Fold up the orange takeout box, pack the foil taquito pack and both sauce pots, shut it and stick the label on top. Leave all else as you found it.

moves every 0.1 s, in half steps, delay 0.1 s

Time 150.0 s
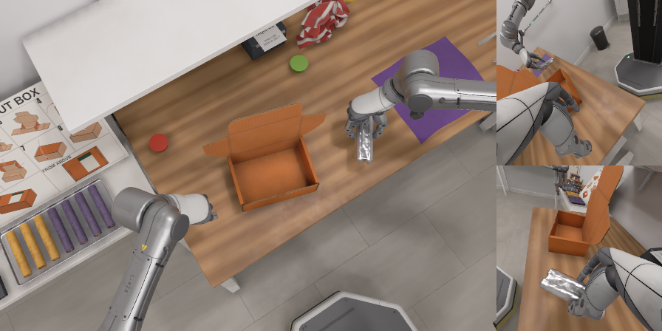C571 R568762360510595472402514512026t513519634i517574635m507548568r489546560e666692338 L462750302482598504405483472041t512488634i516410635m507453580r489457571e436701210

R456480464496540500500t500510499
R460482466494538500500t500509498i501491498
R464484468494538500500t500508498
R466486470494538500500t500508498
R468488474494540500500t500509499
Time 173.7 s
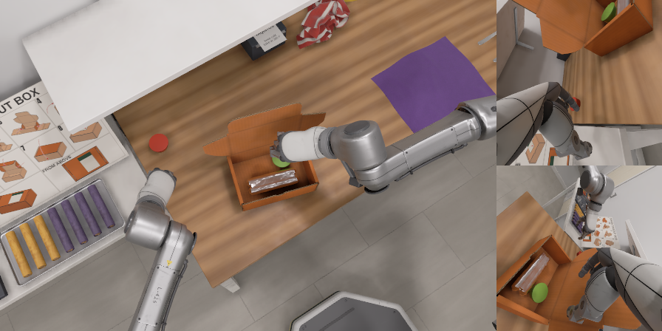C571 R521736345490588547401498484040t512512634i516590636m507547580r489543571e637695345 L434764325455588518460499408044t512491634i516408635m507453580r489457571e440722206

R530380502472486504500 L502498500
R528390502474488504500
R526400502476490504500
R522416500478492504500
R518432500482494502500e510464492
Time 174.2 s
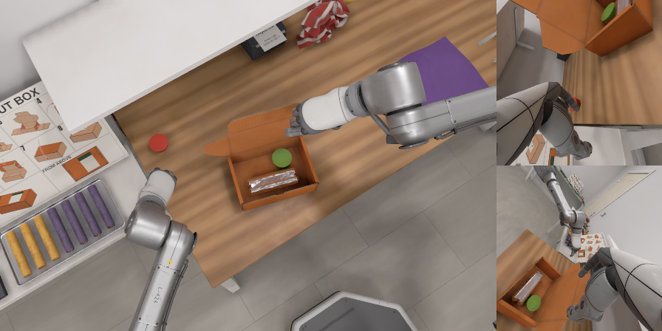C571 R528709345483595525404489473040t512512634i516590636m507547580r489543571e647674343 L434764325455588518460499408044t512491634i516408635m507453580r489457571e440722206

R512460500e502480496
R506484498496500500500
hold
hold
hold
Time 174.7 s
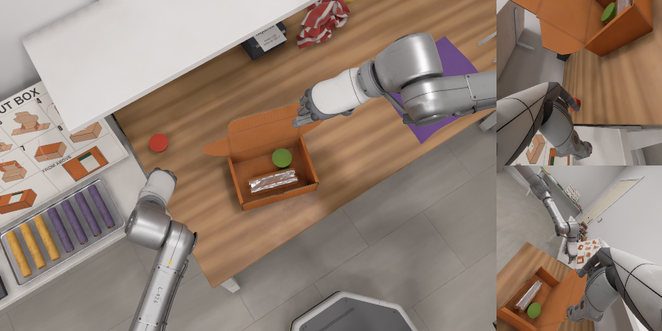C571 R530700344481597516405486472040t512512634i516590636m507547580r489543571e650670342 L435764325455588518460499408044t512491634i516408635m507453580r489457571e440722207

hold
R500498498
hold
L502496500
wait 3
B501504496
B503514485
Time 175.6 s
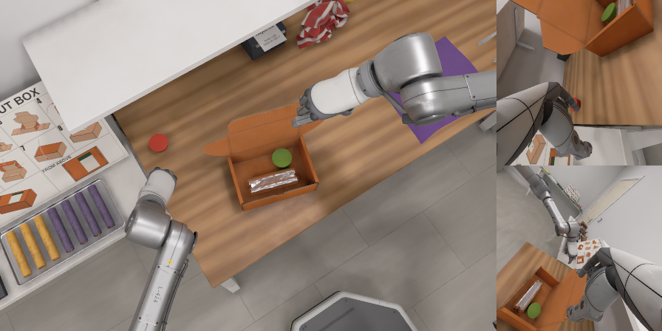C571 R530700345481597516405486472040t512512634i516590636m507547580r489543571e649670342 L435764326455588518460498408044t512491634i516408635m507453580r489457571e440722207

B507529470
B512543455
B515553445
B516558440
L500500498 B515556442
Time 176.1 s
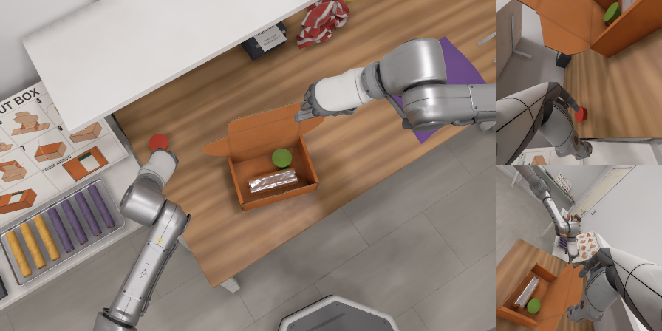C571 R531700346483597518402486485040t512512634i516590636m507547580r489543571e649670330 L434764341458588524448499415044t512491634i516408635m507453580r489457571e426722220

B514549448
R508498498 B510538460
B506524475
hold
hold
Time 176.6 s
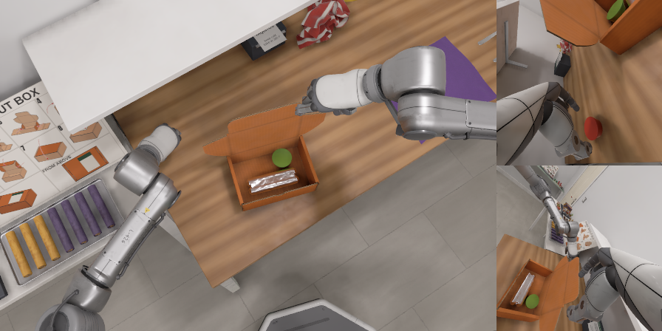C571 R533700348487597521401486499040t512512634i516590636m507547580r489543571e648670312 L436764357462588530436499423044t512491634i516408635m507453580r489457571e409722240

hold
hold
hold
L488508512506488500500
L480514526512476502500
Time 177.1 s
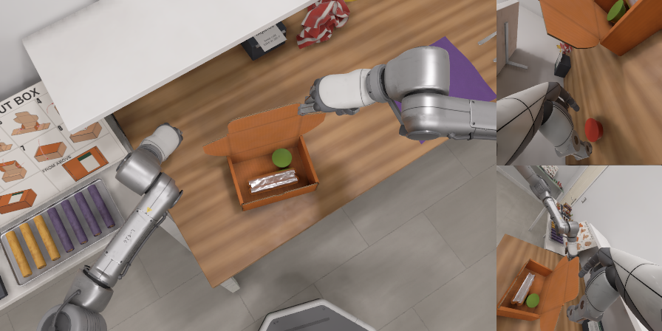C571 R534700348486597521401486499040t512512634i516590636m507547580r489543571e647670312 L436764357462587530436499423044t512491634i516408635m507453580r489457571e409722241

L478518534516470502500
R504498498 L478516532516472502500
L486510518512482502500
hold
hold
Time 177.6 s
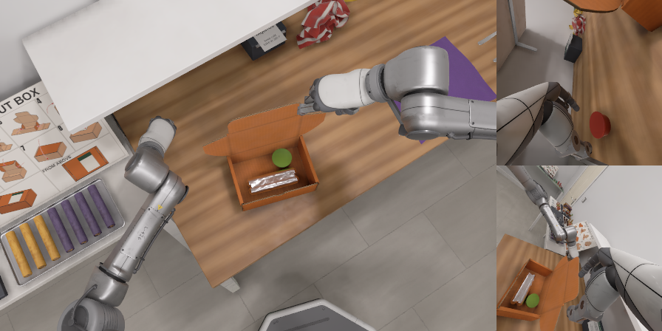C571 R534700348486597521401486499040t512512634i516590636m507547580r489543571e647670312 L431768364455584531453507412044t512491634i516408635m507453580r489457571e415731243

L500498498
L500500500
L498516500
L496532500
L496540498
